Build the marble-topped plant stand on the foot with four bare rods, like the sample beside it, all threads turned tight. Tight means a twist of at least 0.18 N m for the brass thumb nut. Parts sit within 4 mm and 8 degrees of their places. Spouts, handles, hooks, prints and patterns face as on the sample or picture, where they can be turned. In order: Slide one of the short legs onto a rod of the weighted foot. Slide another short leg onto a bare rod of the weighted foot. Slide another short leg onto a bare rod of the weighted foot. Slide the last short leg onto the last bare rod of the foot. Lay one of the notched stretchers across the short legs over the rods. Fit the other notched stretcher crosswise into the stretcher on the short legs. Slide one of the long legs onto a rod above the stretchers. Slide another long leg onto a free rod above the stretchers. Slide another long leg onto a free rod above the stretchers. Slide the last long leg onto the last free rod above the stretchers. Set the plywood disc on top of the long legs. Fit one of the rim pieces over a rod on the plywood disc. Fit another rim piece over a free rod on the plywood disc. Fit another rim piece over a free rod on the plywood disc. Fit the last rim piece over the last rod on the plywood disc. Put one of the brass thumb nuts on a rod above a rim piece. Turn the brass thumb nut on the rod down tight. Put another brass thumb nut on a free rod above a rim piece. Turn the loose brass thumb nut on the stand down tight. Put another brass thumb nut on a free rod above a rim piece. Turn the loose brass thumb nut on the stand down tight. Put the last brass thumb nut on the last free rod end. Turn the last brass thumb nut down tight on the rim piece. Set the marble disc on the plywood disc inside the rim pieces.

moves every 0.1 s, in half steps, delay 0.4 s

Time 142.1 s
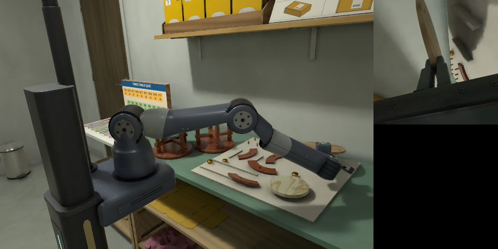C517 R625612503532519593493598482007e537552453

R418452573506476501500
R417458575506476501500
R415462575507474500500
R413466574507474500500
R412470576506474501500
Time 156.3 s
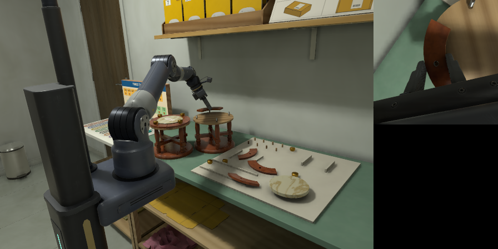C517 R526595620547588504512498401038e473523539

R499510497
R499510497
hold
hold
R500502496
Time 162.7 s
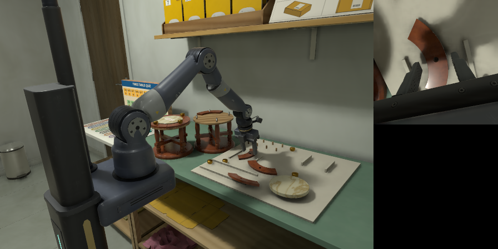C517 R567638552518597517568500427056e511518508

R498498499500500500460
R499500497500500500460
R499498497500500500460
R501498498500500500460
R500498500500500500490
R498498499501500498490
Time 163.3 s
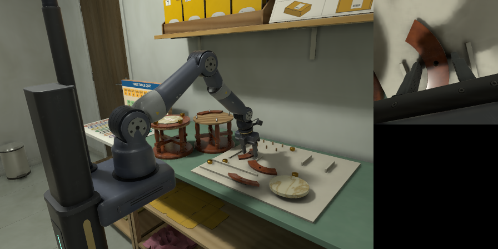C517 R568640553518597517568500426049e512520509

R498498499501500498490
hold
hold
hold
hold
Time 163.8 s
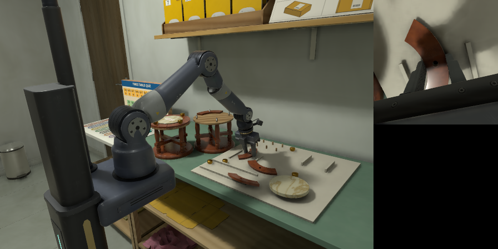C517 R568640553519597517568500426038e512519509

R498484499
R498464499
R499434502500498500500
R496410507500494500500
R491390520499486502500
R484382535499480502500
R479388552500470500500
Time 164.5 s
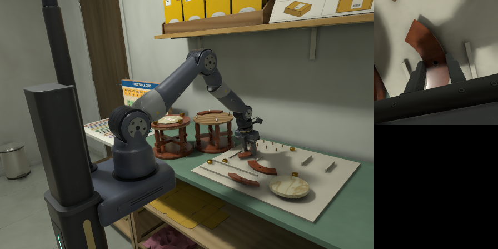C517 R568635553519597517568500427038e510515507

R473398567500462500500
R468412583500454500500
R464424595502446501500
R459442603502440501500
R457460607500436500500
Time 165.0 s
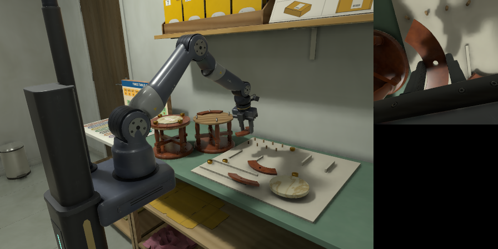C517 R564606563515597520581500441038e500502505

R458482600500440500500
R465500584502450501500
R478510554503468499500
R488516528503484499500
R494510510
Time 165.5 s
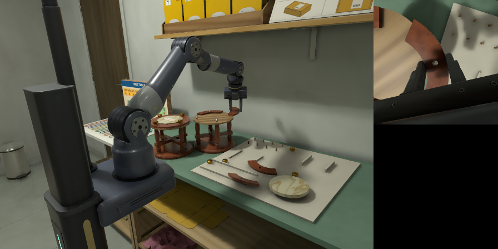C517 R554590590502597524600500491038e498511517

R498504499500498500500
hold
hold
R501498498
hold
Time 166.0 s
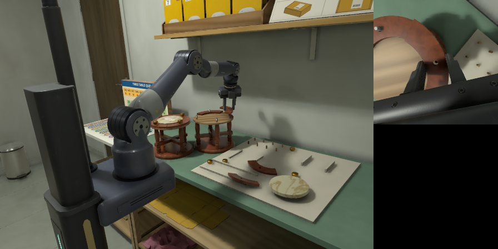C517 R550593601496597525599500513038e499519522

R499500497
R500504496
R501506494501502498500
R500508496
R499508497
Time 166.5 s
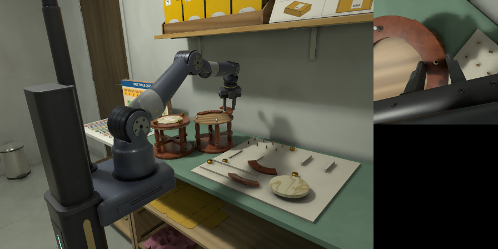C517 R550593601496597525599501513038e499519522

R499510497
R499510497
R499510497
R499510497
R499510497
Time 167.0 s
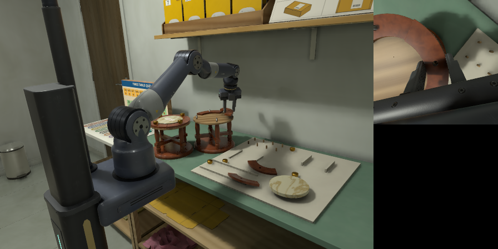C517 R550596600497597525599500512038e499519522

R499508497
R499506497
hold
R499500497
hold
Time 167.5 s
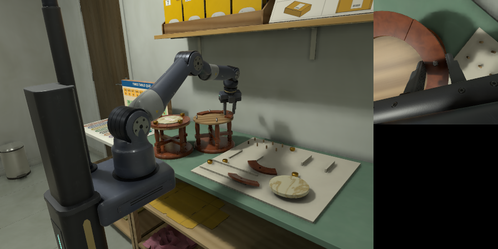C517 R550599600497597525599500512038e499520522

hold
R501498498500500500515
hold
R499498497
hold
hold
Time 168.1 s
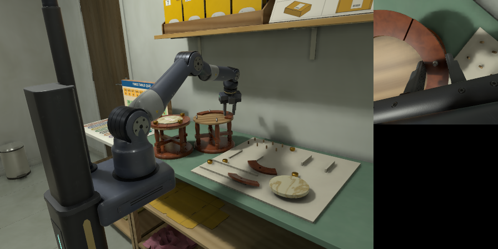C517 R550600600497597525599500512044e499520522

hold
R499482497
R500468496
R503460479498498499500
R506464457
R512480424497496498500
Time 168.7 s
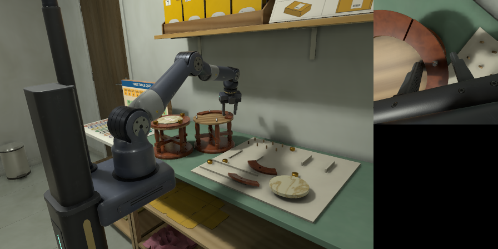C517 R550599600497597525599500512053e499520522

R519502395495494497500
R523522377493492496500
R522534374492492498500
R521542376492494498500
R522548379495494497500
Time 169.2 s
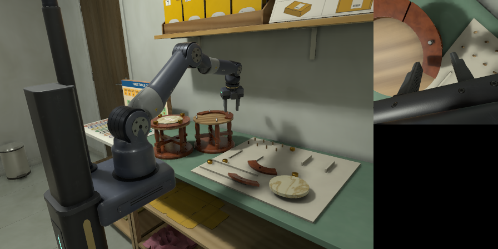C517 R553593585498597523599498515053e499508514

R521554380495494497500
R521558380493494496500
R521562380493494496500
R520562386493494496500
R517566394495494497500
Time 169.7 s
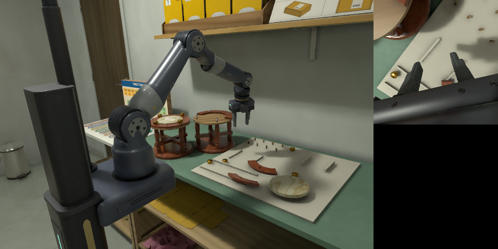C517 R559607549499599517598497522053e502500500

R514562411495494497500
R510550439
R505534468
R501518487498500499500
hold
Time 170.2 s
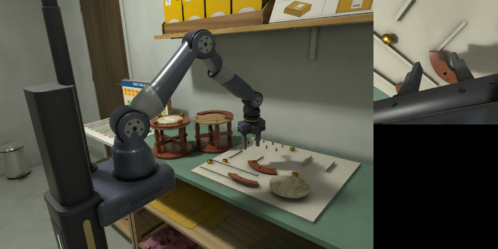C517 R564622524501599513596495527053e510503491

hold
hold
R499514502
R499530502
R498538503
